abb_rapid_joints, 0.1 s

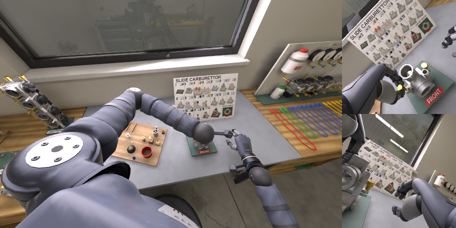R joints 12 28 -37 100 21 -11 18, 562 -52 73, 52 49 -70, 64 31 70, 23, tips 15 28 124, 23 65 125, 6 66 125, -10 41 66, -22 39 59. L joints 69 30 -93 121 35 -107 117, 452 102 100, -1 0 -100, -87 -50 1, 10, tips 14 -34 124, 24 -56 124, 7 -61 126, -10 -43 56, -22 -42 51. Torso joints 722. Base. Head 32 48. Camera 117 42 632, 56 36 -74, 54 -84 0
T_ROB_R: MoveAbsJ [12.3,28.5,-37.0,100.4,21.2,-10.8,17.6], vmax, fine, tool0;
T_ROB_R: g_MoveTo 23.0;
T_ROB_R: Set_thumb [14.9,27.8,124.1];
T_ROB_R: Set_index [23.3,65.4,125.2];
T_ROB_R: Set_middle [6.0,66.1,125.1];
T_ROB_R: Set_ring [-9.9,40.5,66.1];
T_ROB_R: Set_little [-21.6,38.6,59.2];
T_ROB_L: MoveAbsJ [68.8,30.0,-92.9,120.7,35.3,-106.6,117.3], vmax, fine, tool0;
T_ROB_L: g_MoveTo 9.5;
T_ROB_L: Set_thumb [14.3,-34.3,124.3];
T_ROB_L: Set_index [23.6,-56.3,124.4];
T_ROB_L: Set_middle [6.7,-61.5,125.9];
T_ROB_L: Set_ring [-9.9,-43.4,55.7];
T_ROB_L: Set_little [-21.8,-41.7,50.5];
Set_torso [722.2];
Set_base [0.0,0.0,0.0];
Set_head [32.4,48.0];

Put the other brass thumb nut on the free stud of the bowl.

T_ROB_R: g_MoveTo 22.8;
T_ROB_R: Set_thumb [15.0,27.5,124.2];
T_ROB_R: Set_index [23.4,64.7,124.8];
T_ROB_R: Set_middle [6.0,65.4,125.0];
T_ROB_R: Set_ring [-10.0,40.8,66.2];
T_ROB_R: Set_little [-21.3,38.5,59.1];
T_ROB_L: MoveAbsJ [69.0,29.1,-93.3,120.5,34.9,-107.8,117.5], vmax, fine, tool0;
T_ROB_L: g_MoveTo 0.0;
T_ROB_L: Set_thumb [13.7,-50.1,119.0];
T_ROB_L: Set_index [23.2,-55.0,123.8];
T_ROB_L: Set_middle [5.5,-48.7,119.9];
T_ROB_L: Set_ring [-10.0,-43.6,55.5];
T_ROB_L: Set_little [-21.2,-41.1,51.0];
Set_base [-0.1,0.0,0.0];
